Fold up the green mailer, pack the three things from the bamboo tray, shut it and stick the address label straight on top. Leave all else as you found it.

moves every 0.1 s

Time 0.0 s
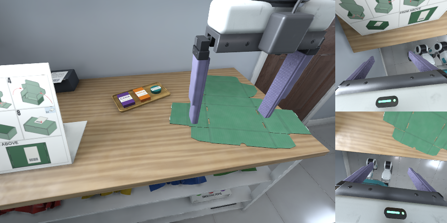C541 R528549299500600500599500512128e599496280 L362570271500600500599500512128e434515289

hold
R500498500 L500498500
R500493500e500493500 L500493500e500493500
R500487500e500486500 L500487500e500486500
R500481500e500481500 L500481500e500481500
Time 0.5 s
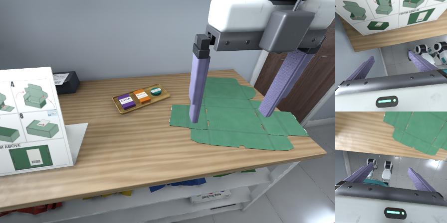C541 R528549299500600500599500512128e599497280 L362570271500600500599500512128e434516289

R500477500e499479500 L500476500e500478499
R500475500e499478500 L500475500e499477499
R500478500e500479500 L500478500e499479500
R500479500e500479500 L500479500e500480500
R500479500e500480500 L500480500e500480500
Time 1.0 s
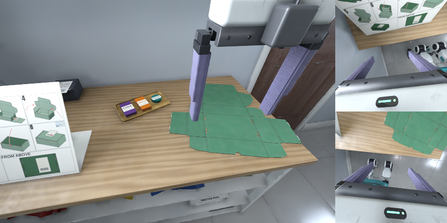C541 R528548299500600500599500512128e599496280 L362568271500600500599500512128e434515288

R500481500e500480500 L500482500e500481500
R500481500e500480500 L500481500e500480500
R500480500e500480500 L500480500e500480500
R500480500e500480500 L500480500e500480500
R500481500e500480500 L500481500e500480500
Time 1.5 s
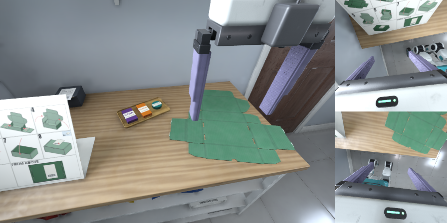C541 R528548299500600500599500512128e599496280 L362569271500600500599500512128e434515288

R500481500e500480500 L500480500e500480500
R500481500e500481500 L500481500e500481500
R500485500e501482501 L500485500e500483501
R500491500e501486501 L500491500e500487501
hold
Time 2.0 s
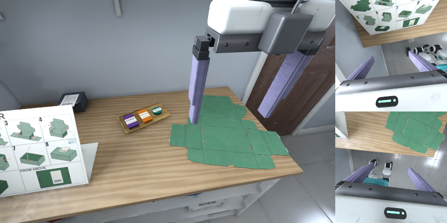C541 R528550299500600500599500512128e599496280 L362571271500600500599500512128e434515289

hold
hold
hold
hold
B500500499
B500500494
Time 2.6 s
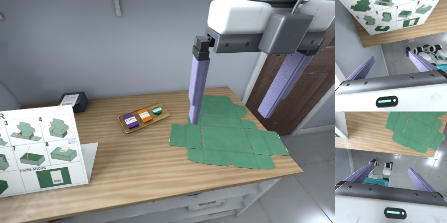C541 R528550299500600500599500512128e599496280 L362570271500600500599500512128e434515289

B500500486
B500500477
R501500500 B500500468
L501500501 B500500461
B500500454
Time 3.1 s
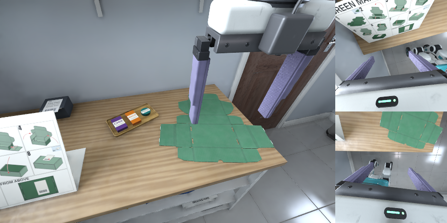C541 R528550299500600500599500512128e599496280 L362570271500600500599500512128e434515289

B500500447
B500500441
B500500436
R501499500 B500500431
L500499501 B500500427
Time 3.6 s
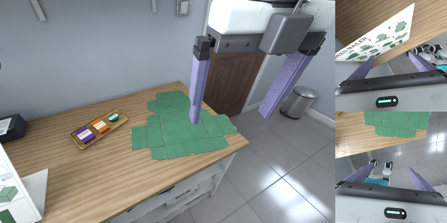C541 R528550299500600500599500512128e599496280 L362570271500600500599500512128e434515289

B500500424
B500500421
R500500499 B500500420
B500500420
B500500420
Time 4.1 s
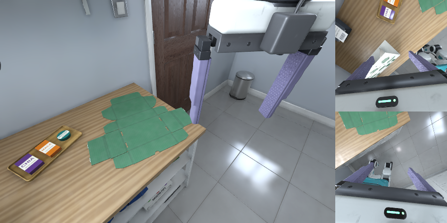C541 R528549299500600500599500512128e599496280 L362570271500600500599500512128e434515289

R500500500 B500500422
B500500424
B500500427
B500500431
B500500435
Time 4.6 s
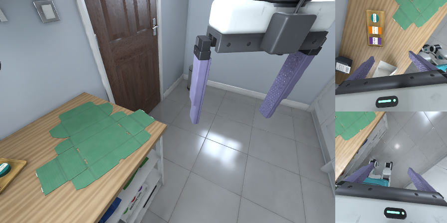C541 R528549299500600500599500512128e599496280 L362570271500600500599500512128e434515289

B500500441
L500500499 B500500447
B500500454
B500500461
R499500500 B500500469
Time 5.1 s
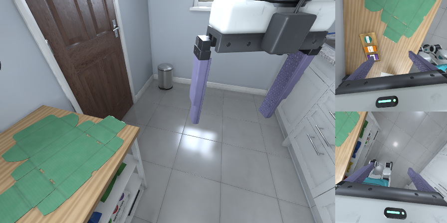C541 R528549299500600500599500512128e599496280 L362570271500600500599500512128e434515289

B500500477
L499500499 B500500485
R499500500 B500500493
hold
hold
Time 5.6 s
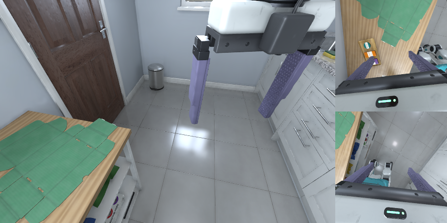C541 R528549299500600500599500512128e599496280 L362570271500600500599500512128e434515289

hold
hold
hold
L500500499
L499501497498501500500
L498501495497502501500
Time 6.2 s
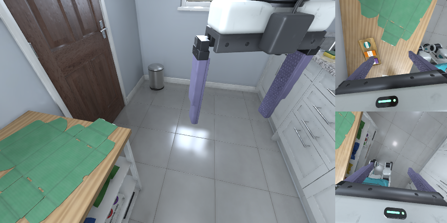C541 R528549299500600500599500512128e599496280 L361570270500600498599500511128e434515289

L497501494496503501500
L497502492495504501500
L497502490494505501500e498511503
L496502488493505502500e499515504
L495502486491506502500e500514504
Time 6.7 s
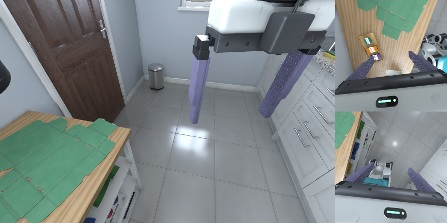C541 R528549299500600500599500512128e599496280 L359571264496599487600504502128e433520290

L495501484489507501500e501515504
L495500482488508501500e498516503
L494499481487509501500e499518503
L493498480486510501500e499519503
L493497479485510500500e499522503
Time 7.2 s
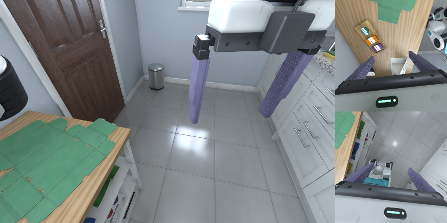C541 R527549299500600500599500512128e599496280 L356571254491593464599504484128e433529292

L493495478483511499500e497524502
L493492478481511499500e500527502
L494489478480512498500e501527501
L494487478479512497500e498530499
L494485479477512495500e498532498
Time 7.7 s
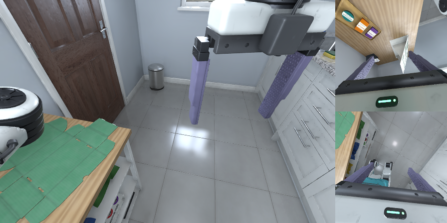C541 R528550299500600500599500512128e599496280 L353565241483574435592489463128e432544292

L494481481476512494500e500530497
L495479484474512493500e500533495
L496475487473511492500e500535493
L496474490472510491500e500536491
L497472494470510489500e500538488
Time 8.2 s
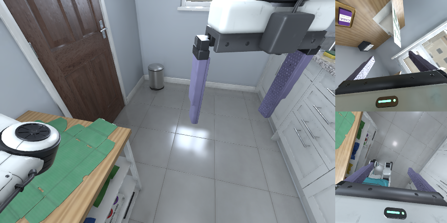C541 R528549299500600500599500512128e599496280 L350552234475537411578454459128e432562289

L499470500468508488500e501538486
L501469506467506488500e501537484
L503470512466505487500e502538481
L505471518465503486500e502538477
L507473525463500485500e502537474
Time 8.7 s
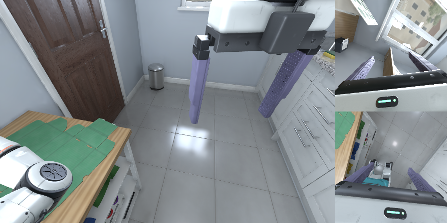C541 R527549299500600500599500512128e599496280 L352535241468483407558419495128e433583280

L509477532462498486500e502536472
L512482538461496487500e503536469
L516487544460493488500e503534465
L521492551459491489500e502532462
L533492564456488494500e501530460
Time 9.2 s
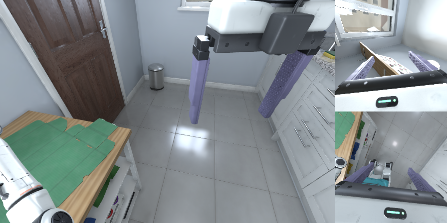C541 R528549299500600500599500512128e599496280 L361527266467428439534431563128e435602262

L555487581454485504500e498524463
L579483590458486516500e494515472
L598484587465488526500e490509481
L611494579471489533500e483505486
L611508562478491538500e470503485
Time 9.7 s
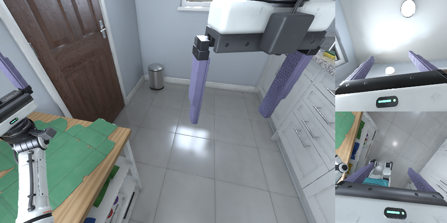C541 R528550299500600500599500512128e599496280 L411522311513401497524500597128e432610248

L588517535487494537500e455499484
L556518512493498532500e447493484
L535518501495500528500e445488483
L527520497496501526500e446483483
L523526495495502525500e448479483
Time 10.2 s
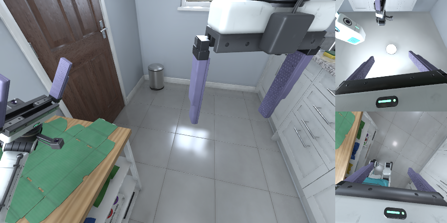C541 R528549299500600500599500512128e599496280 L437534316563423509514524596128e406605239

L520532494494502524500e451475481
L517536493494502523500e454472481
L512540491493503523500e457468481
L507544488492503523500e460465481
L502546486492502523500e463461480
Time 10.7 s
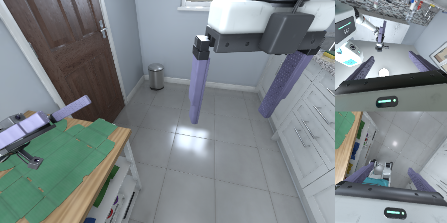C541 R528549299500600500599500512128e599496280 L444556311590459514504541591128e381589228

L496547483491502522500e467458481
L490548480490502521500e471456481
L485547478489502521500e475454482
L482542488487497517500e479453486
L488522523487486505500e489472496
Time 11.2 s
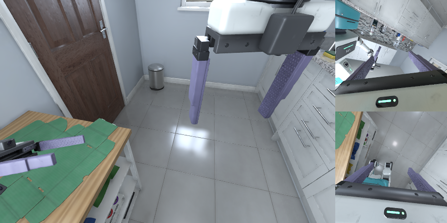C541 R528550299500600500599500512128e599496280 L437581304597496522484559579128e366565218

L499495560488477491500e502504510
L507478578488475481500e510524520
L508473580487476476500e514529526
L508476576485479475500e517528529
L510482570482482476500e520525531
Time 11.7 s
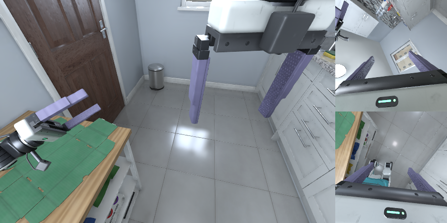C541 R528549299500600500599500512128e599496280 L441570344574475563484584552128e371574228

L514489564479485477500e522523532
L520495557478488478500e523520533
L529500549477492480500
L538504542475495482500
L546505534475498484500
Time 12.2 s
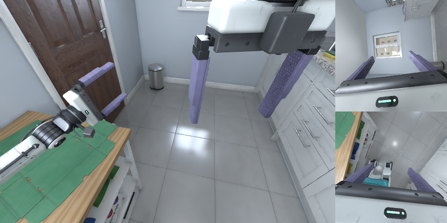C541 R528549299500600500599500512128e599496280 L456571372554485583513599510128e384583247

L555504526476500486500
L562501519477502488500e537507536
L567498511478504491500e540504535
L565498505477505492500
L553504501474504492500
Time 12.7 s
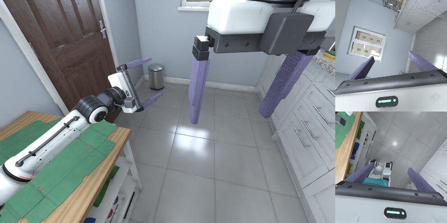C541 R527550299500600500599500512128e599496280 L489572379558511580531589466128e402585267

L537514498469503491500
L519521495464500491500e510477522
L505523493463497491500e502473519
L495522491464495492500e497472515
L490518488465493493500e496473512
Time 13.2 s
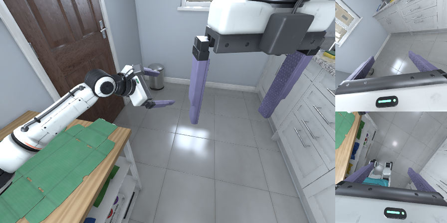C541 R528550299500600500599500512128e599496280 L495583376561549562546542422128e408573278

L488513484467492494500e497474511
L489509481469493496500e497474509
L488505479471493497500e497474508
L488504477472493499500e498475507
L486507475474495503500e499473507
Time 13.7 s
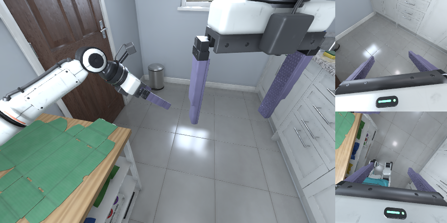C541 R528550299500600500599500512128e599496280 L488587364557574535559492420128e406559283

L484512477480498508500e501474507
L483517483488502512500e503481505
L483522489495506513500e504486505
L484524494499508514500e504491503
L484523497501508514500e504491503
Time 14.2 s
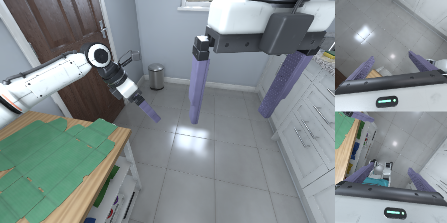C541 R528550299500600500599500512128e599496280 L479598357540590519555493417128e407549285

L484521498501509513500e504494502
L483519499501508512500e504496502
L484516500501507511500e504495502
L486514500501507510500e502493501
L487512499501507509500
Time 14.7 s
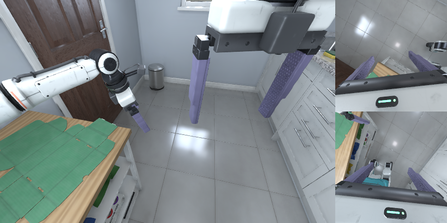C541 R528549299500600500599500512128e599495280 L471607356523596516542505410128e409545286

L488510499501506507500
L489508500501504506500
L490507500500503505500
L493504500500503504500e502496501
L495503500500502503500e502495501
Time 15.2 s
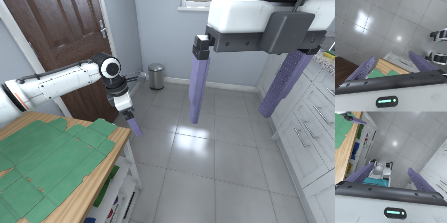C541 R528550299500600500599500512128e599496280 L465612356514598515535510407128e409545287

L497503500500501502500e502498501
L498502500500501501500
hold
L500499500
hold
hold
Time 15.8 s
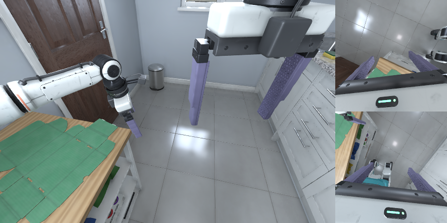C541 R528550299500600500599500512128e599496280 L465613356513598515534510406128e409545287

B501500503
B503500511
B506500523
B509500535
L498501500 B512501546
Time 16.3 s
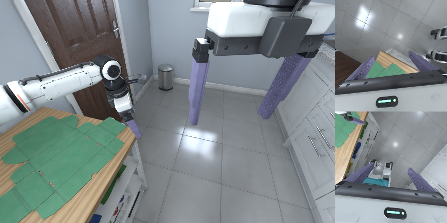C541 R527550299500600500599500512128e600496278 L465613356513598515534510406128e411545288

R499500501 B515501555
B517501562
B518501568
R499500500 L500500500 B519501573
B520501575
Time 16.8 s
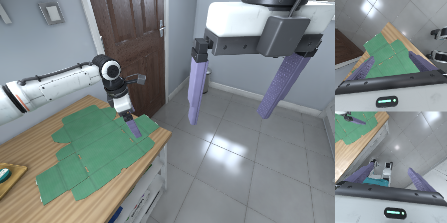C541 R527550299500600500599500512128e601496276 L464613356513598515534510406128e411545288

L499500500500499500500 B520501575
B520502574
B519502571
B517501565
B515501557
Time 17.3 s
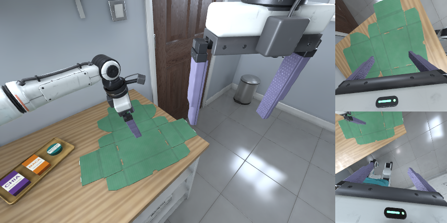C542 R527550299500600500599500512128e600496277 L464613356513598515535510407128e411545287

R501500499 B513501548
L501500500 B510500538
L501500500 B507500527
R502500499 B504500516
L502499500500501501500
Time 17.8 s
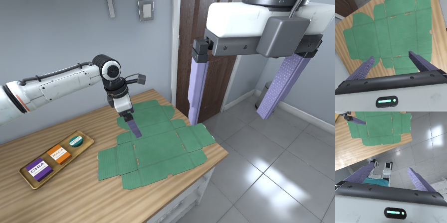C541 R527550299500600500599500512128e599496280 L465613356513598515534510407128e409545287

hold
L501500500500500500500
L499500500
hold
hold
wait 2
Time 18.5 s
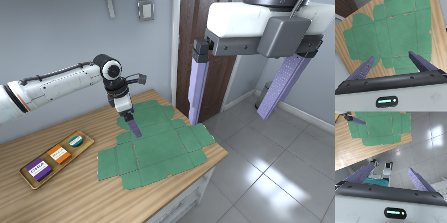C541 R527550299500600500599500512128e599496280 L465613356513598515534510406128e409545287

R498501498499500501500
R493503495497501503500
R488505492494502505500
R483507488491504508500e501503502
R478508485489505510500e502504502
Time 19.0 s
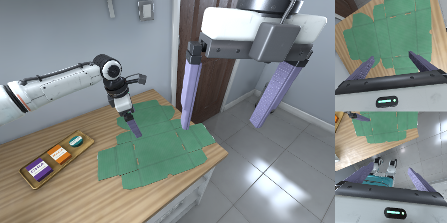C541 R522553296492599491599509508128e599497281 L465613356513598515534510406128e410545287

R473506482486507512500e502507504
R467504480483509514500e502509505
R462500479480512516500e503510505
R459494480478515517500e504512506
R456489484475518518500e505514506
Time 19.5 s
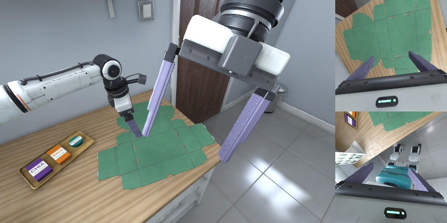C541 R503553285462585465592533481128e600502284 L465613356513598515534510406128e410545287

R454483491472521519500e504515506
R454479502470525518500e505516506
R455476515467528516500e506517506
R459477530465532515500e505518506
R465482547463535513500e506519505
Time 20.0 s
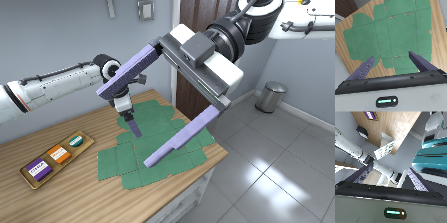C541 R479542289420541457556528422128e602510288 L465613356513598515534510406128e410545287

R474492561460538510500e506520505
R485507574458540507500e506521504
R498526582457542503500e506521503
R512547585456543500500e505521503
R525567579455543497500e504520503
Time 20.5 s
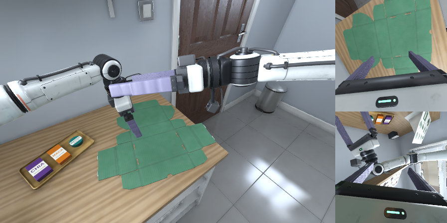C541 R473551329402517509484457411128e604521290 L465612356513598515534510406128e410545287

R532581566456541493500
R533585549459538490500
R531582531461535487500e489509510
R531578514463532485500
R531569500466529485500e481501512
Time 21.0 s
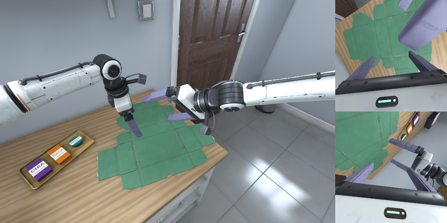C541 R490595353431558543434425494128e600527295 L465613356513598515534510406128e409545287

R530553495470528486500e482503511
R526535493475526487500e483504510
R522523489478524488500e483502509
R520516486480522489500e486500507
R520510486482521490500e488502506
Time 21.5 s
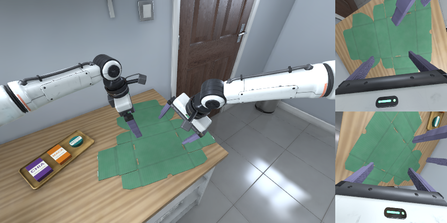C541 R504615348467589531433455558128e591528299 L465613356513598515534510406128e410545287

R521504487484519491500e492503504
R520501488487518492500e495505503
R518499488489517493500e497505502
R516498488490515493500e497506502
R514497489491512494500e497506502
